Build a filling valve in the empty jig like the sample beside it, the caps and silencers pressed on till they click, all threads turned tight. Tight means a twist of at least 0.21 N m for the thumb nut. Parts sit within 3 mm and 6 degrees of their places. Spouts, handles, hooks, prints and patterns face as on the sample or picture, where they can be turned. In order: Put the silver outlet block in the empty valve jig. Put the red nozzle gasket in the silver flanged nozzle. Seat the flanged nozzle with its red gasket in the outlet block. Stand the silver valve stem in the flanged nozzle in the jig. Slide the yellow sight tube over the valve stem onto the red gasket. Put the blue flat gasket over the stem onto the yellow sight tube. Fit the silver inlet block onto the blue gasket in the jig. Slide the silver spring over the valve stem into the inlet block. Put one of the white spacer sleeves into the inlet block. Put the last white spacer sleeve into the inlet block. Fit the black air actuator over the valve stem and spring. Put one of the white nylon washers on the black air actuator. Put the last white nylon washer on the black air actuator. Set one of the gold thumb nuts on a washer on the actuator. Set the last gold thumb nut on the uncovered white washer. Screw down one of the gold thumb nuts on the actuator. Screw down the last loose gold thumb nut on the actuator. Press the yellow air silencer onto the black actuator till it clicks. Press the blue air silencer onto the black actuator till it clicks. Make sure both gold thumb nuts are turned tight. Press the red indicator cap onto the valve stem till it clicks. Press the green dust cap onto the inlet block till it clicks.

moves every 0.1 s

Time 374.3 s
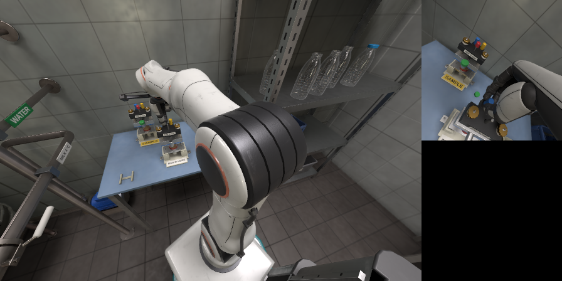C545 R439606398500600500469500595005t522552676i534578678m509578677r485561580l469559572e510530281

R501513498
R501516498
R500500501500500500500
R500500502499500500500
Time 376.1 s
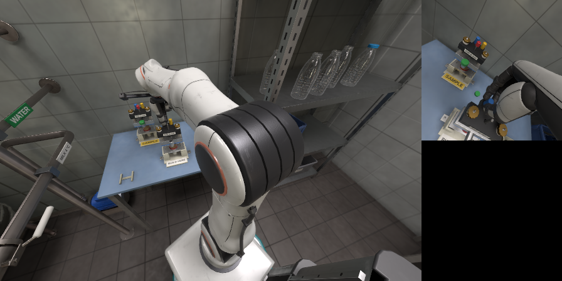C545 R439606397501600499469501595007t522551677i534578678m509579678r486561579l469559572e510530281

Rt500499500i500501500m500501500
Rt500499500i500502500m500502500
Rt500499500i500502500m500503500
Rt500498500i500503500m500503500
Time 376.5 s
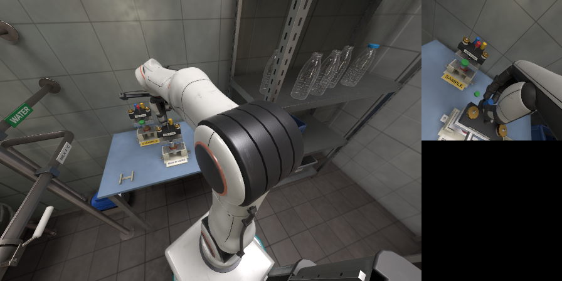C545 R439606398501600499469501595012t522548677i534580678m509581678r486561579l469559572e510530281

Rt500495499i500507500m500507500r500498505l500498504
hold
Rt500498500r500498510l501498508
Rt500501500r500498507
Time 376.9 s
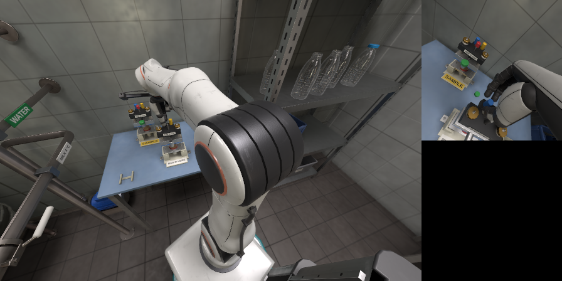C545 R439606398501600499469501595022t522544677i534587678m509588678r486558588l469557579e510530281

Rr500500505l500500504
Rr500500503l500500502
Rr500500503l500500502
Rl501500502
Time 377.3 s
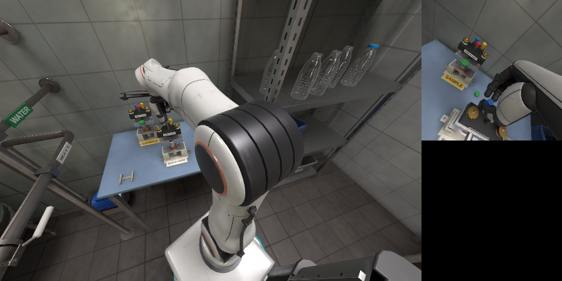C545 R439606398501600499469501595021t522545676i534587678m509588678r486558593l469556583e510530281

Rr500499502l501500502
R500493499t500495500i499506500m500505500l501499501
R500483499l501499501
R500478499500497500500i500504500
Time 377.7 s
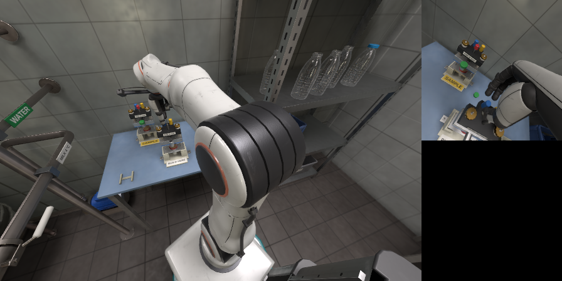C545 R439601397501600499469501595030t522541676i533592678m509592678r486557594l470556584e510530281

R500482497500490500500
R500489494500483500500
R499493492500478501500
R498496491500475501500
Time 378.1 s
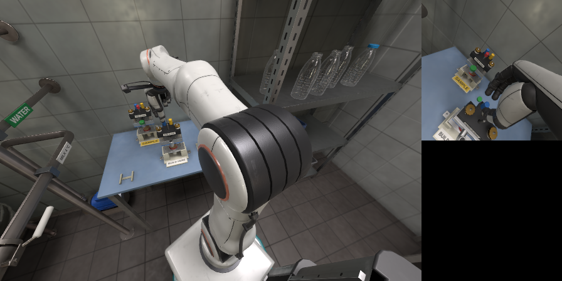C545 R438597395501600500444501583031t522540676i534592678m509593678r486557594l470555584e511530280

R498498490499473500500
R498500490499473500500
R498503491499472501500
R498505490499472501500
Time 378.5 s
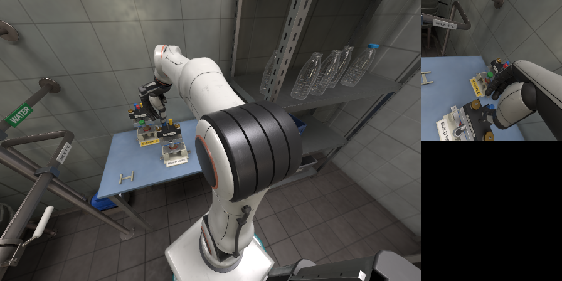C545 R437597391501600500415501553031t522540676i534592678m509593678r486557594l470555584e510530282

R498507490499472501500
R498510490499474501500
R498515492499477501500
R499518494498483500500
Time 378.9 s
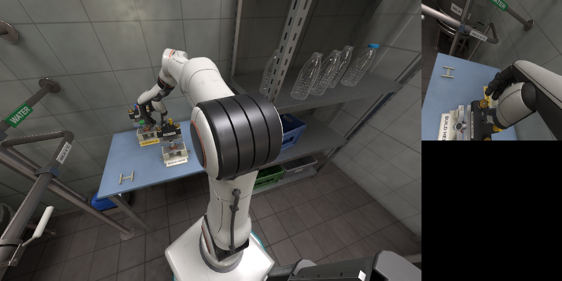C545 R436602387500600501402500518031t522540676i534593678m509593678r486557594l470555584e507530289

R500519497498492500500
R501515498499497500500
R501507499
hold
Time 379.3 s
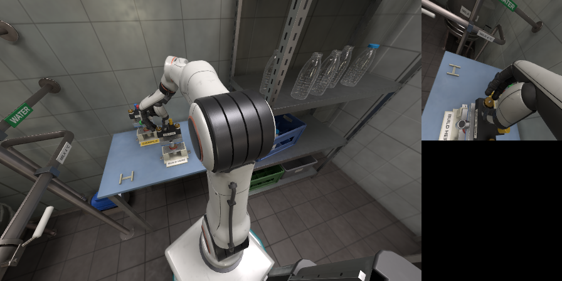C545 R436607386500600500401500513031t522540676i534592678m509593678r486557594l470555584e506531291

hold
hold
R501499498
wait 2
R501500499
hold
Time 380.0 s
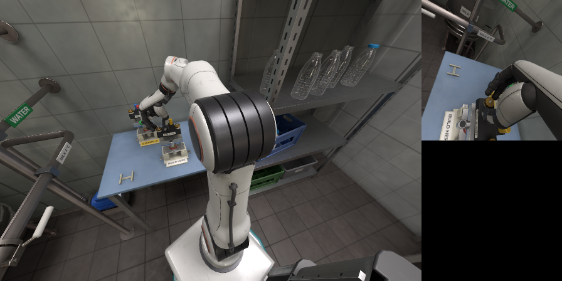C545 R436607386500600500401500513031t522540676i534592678m509593678r486557594l470555584e506531291

hold
Rt500503500i500498500m500497500
Rt500505500i500495500m500495500
Rm500495500
Rt500504500i500495500m500495500
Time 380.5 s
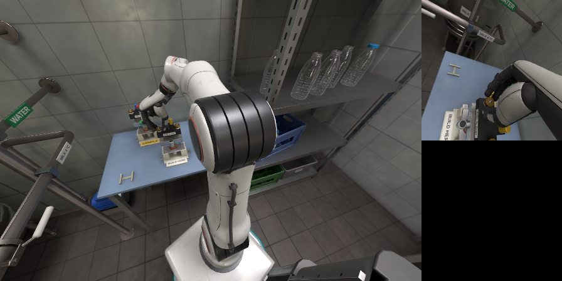C545 R436607386500600500401500513023t522545676i534588678m509589678r486557594l470555584e506531291

Rt500503500i500495500m500499500
Rt499498500i500498500
Rt501513496i499494498m500492497r500501498l500500499
Rt502525492i498489496m499487495r500500496l500500496
Rt503527491i497488495m499486494r500500496l501500496
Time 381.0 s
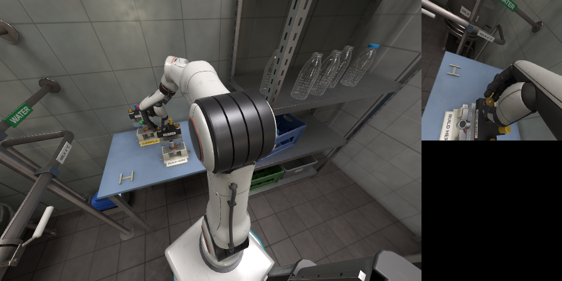C545 R436607386500600500401500513018t522547676i534585678m509586678r486557592l470556583e506531291

Ri497488496m499486494r500500496l501501496
Ri498487496r500500496l501501496
Rt503530489i498485495m500485493r500500496
Rt504533487i497483494m500483492r500501496l500501497
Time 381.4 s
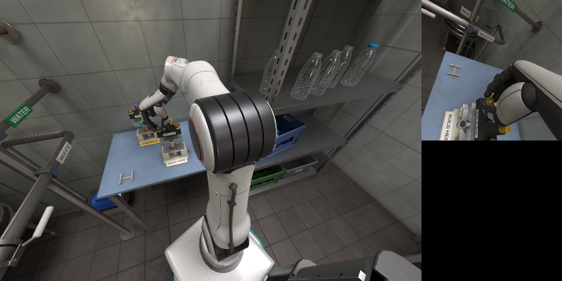C545 R436607386500600500401500513017t522547676i534585678m508586678r486557587l470557578e506531291

R501499500500501500500t503527491i497487496m500486494r500501496l500501497
R501499499500506500500t502526491r500501496l500501497
R501499499500510500500r499501496l500501497
R501499499500512500500t503526491
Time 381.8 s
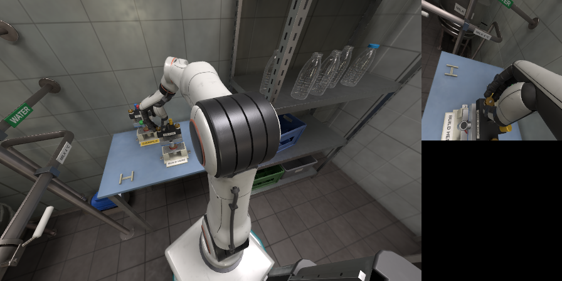C545 R436607386500600499402500521017t521547676i534585678m509586678r486558582l470558574e507530289

R501499500500513500500t504530489i497486495m499484493r499502498l500501498
R501499500501513500500t504528490i497487495m499485493l500501499
R501499499501512500500t504527490r500502499
R501499499501512500500t504526491i498488495m499486494r500502499
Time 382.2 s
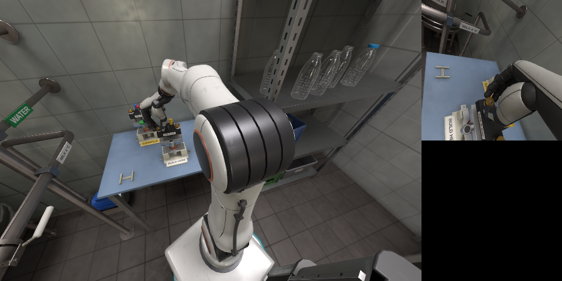C545 R436607386500600499408500539017t520547676i533585678m509587678r486560580l469559572e509530284

R501499500500512500500t505530489i498486495m499484493
R501498500500512500500t506533487i497484494m499482492
R501499500501512500500t505529489i497486495m499484493
R501499499501513499500t505526491i497488496m499486494
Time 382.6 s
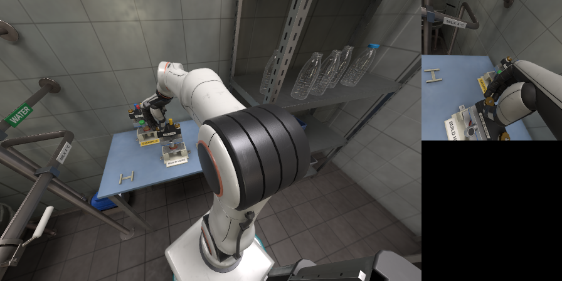C545 R436607386500600499417500555017t521547676i534585678m509586678r486561579l469559572e511530280

R501498499500513499500
R501499500500512500500t505527490i497486495m499485493
R501499500501512500500t505531488i497484494m499483492
R501498499501512500500t504530489m499484493
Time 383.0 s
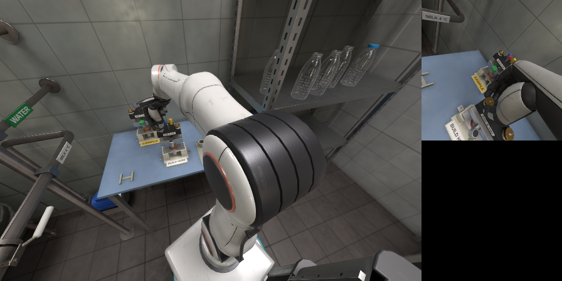C545 R436607386500600499429501570017t522547676i534585678m509586678r486561579l469559572e513530276

R501499500500513500500t504525491i498487495m500486494
R500499500500513500500
R501498499500512499500t504526491
R501498499500512499500i497488496m499486494
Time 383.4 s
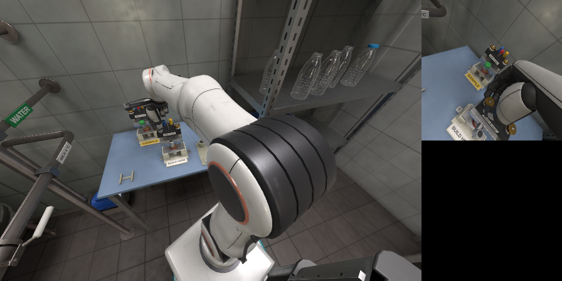C545 R436607386500600499443501582017t521547676i534585677m509586678r486561579l469559572e514530275

R500498500500512500500t504528490i497487495m499485493
Rt505531488i497485494m499483492
R501498500501502500500t505526491i497488496m499486494
Rt505528490i497487495m499485493
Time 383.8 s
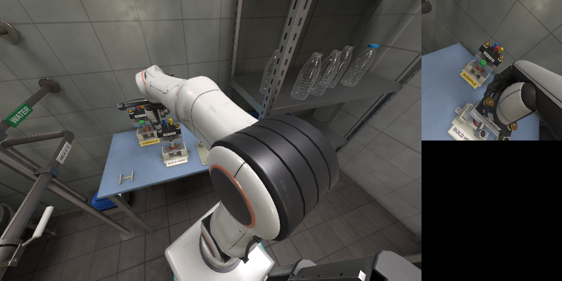C545 R436607386500600499452500588017t521547676i534585677m509586678r486561579l469559572e515530274

Rt505532488i497485495m498483492
Rt506535486i497483494m499481491
Rt506537485i497482493
Rm499481491
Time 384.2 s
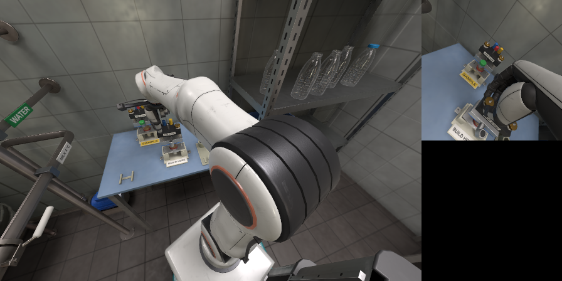C545 R436607386500600500452500588017t522547676i535585678m509586678r486561579l469559572e515530274

Rt505533487i496484494m498482492
R501498499500499500500t502515496i498493498m499492497
R501498499500497500500t500499500i500501500m501500500
R501499500499495500500t500499500m501501500
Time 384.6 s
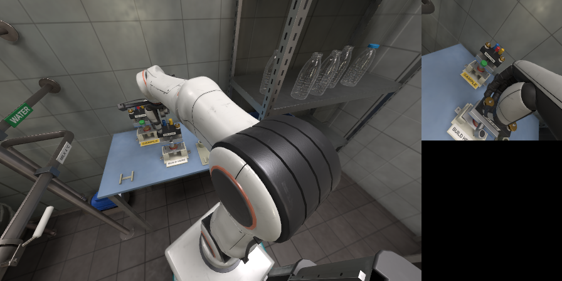C545 R436607386500600500449500586020t522546676i534587678m509587678r486561579l469559572e515530274

R501499500499495500500t500499500i500501500m501502500
R501499499500496500500t500499500i500502500m500502500
Rt500497500i500503500m500504500
Ri500503499m500503499
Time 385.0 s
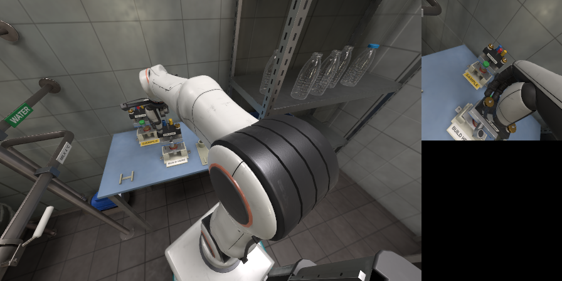C545 R436607386500600499445501584026t522543676i534589678m509591678r486561579l469559572e514530275

Ri500502500r500499502l500499502
Rt500499500
Rr500497508l501497507
Ri499501500r500498506l501499504
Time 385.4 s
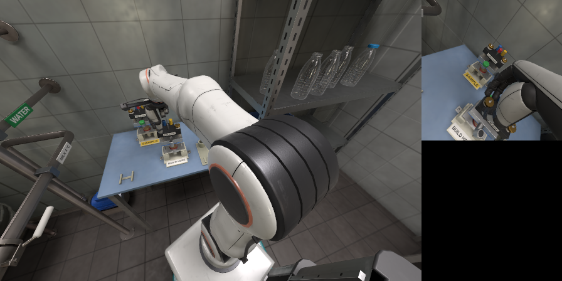C545 R436607386500600499445501584028t522542676i534591678m509592678r486558585l469557577e514530275

Rl501498507
Rr500500503l501499506
R501500500
Rr500500503
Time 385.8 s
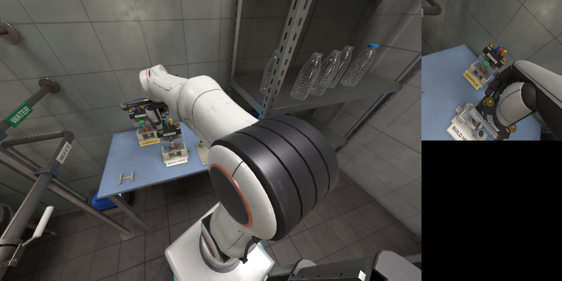C545 R436607386500600499445501584029t522542676i534592678m509592678r486558589l469556583e514530275

Rr500500503l501500501
Rr500500503
Rr500500503
R501500500500497500500r500499502
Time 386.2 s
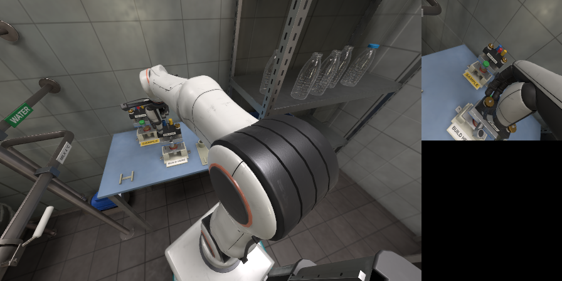C545 R436607386500600499445501583029t522542676i534592678m509592678r486558593l470556584e514530275

R501500500500487500500
R501499500500479500500
R500499500500476500500
R500500500500474501500
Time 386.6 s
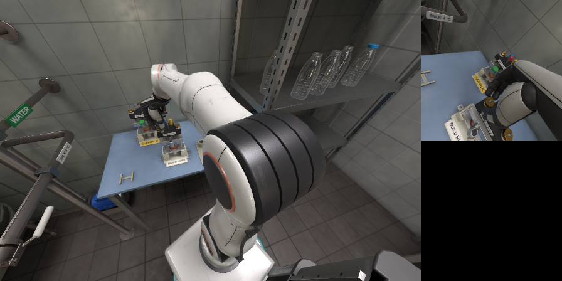C545 R436607386501600500422501562029t522542676i534592678m509592678r486557594l470556584e512530277

R501500501499473501500
R501499501499471501500
R501499501499468500500
R501500500499472500500
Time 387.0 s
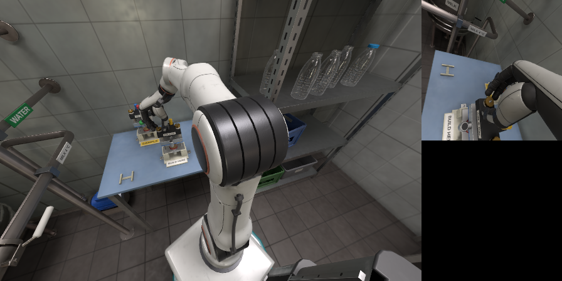C545 R436607386501600501402501521029t522542676i534592678m509592678r486557594l470556584e508530286

R501500500499485501500
hold
R501499499499500500500
hold
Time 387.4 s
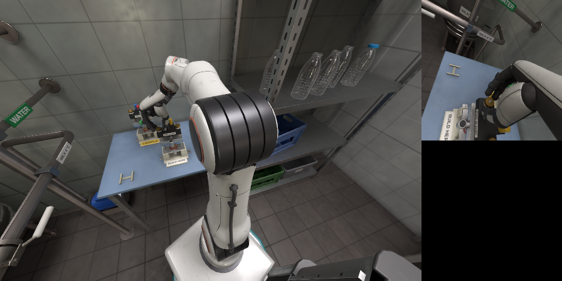C545 R436607386500600500401500514029t522542676i534592678m509592678r486557594l470556584e507531291

hold
Rt500504500i500496500m500496500
hold
Rt499504500i500495500m500496500
Rt499503500i500495500m500501500
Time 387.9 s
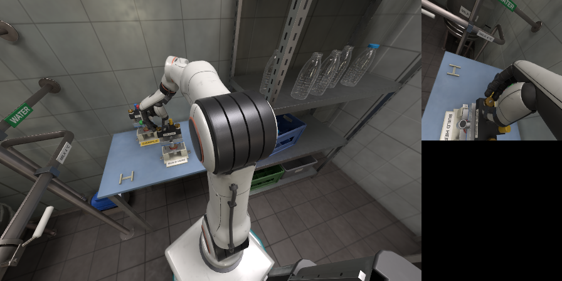C545 R436607386500600499401500514023t522545677i534588678m509589678r486557594l470556584e507531291

Rt500499500i500499500m500499500
Rt501511497i499496498m499494498r500500498l500500499
Rt502524492i498490496m499488495r500500496l500500496
Rt503527491i498488496m499487495r500500496l501501496
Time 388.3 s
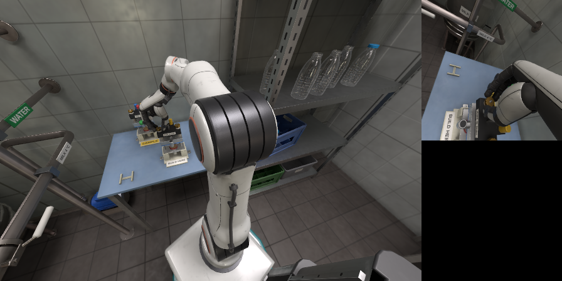C545 R437607386500600499401500514019t522547676i533586677m509588677r486557591l470556582e507531291

Rt503526491i498487496m500487495r500500496l501501496
R500499500t503528490i498486496m500486494r500500496l501501497
Rt503530489i497485495m499485494r500500496l501501497
Rt503531488m499484493r500501496l500501497
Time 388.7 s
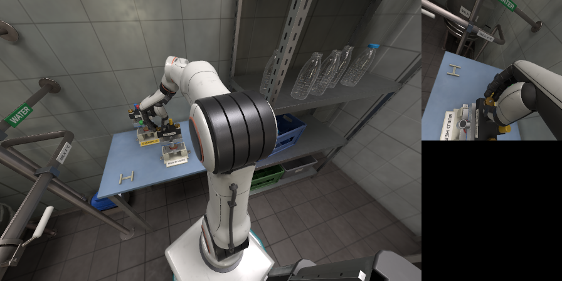C545 R436607386500600499401500514018t522547676i534585678m508587677r486557586l470557577e507531291

Rt504532487r500501496l500501497
Rt504536486i497483494m500483493r499501496l500501497
Rt504536485m499483492r499501497l500501497
Rr499502497
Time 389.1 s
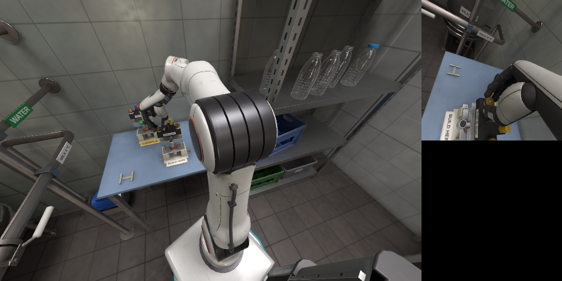C545 R436607386500600499401500514017t522548676i533585678m508587677r486558581l469559573e507531291

hold
R500499500500504500500
R500499500500509500500r500502499
R500499499501512500500
